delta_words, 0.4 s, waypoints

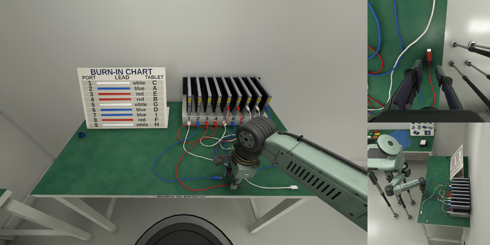R 174 504 236, 0 100 0, 0 0 -100, 29. Base. Head 0 43. Camera 1352, 0 69 73, 100 0 0

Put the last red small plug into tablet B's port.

R right 10 down 12 near 2 ccw 1 close 10 B500500500
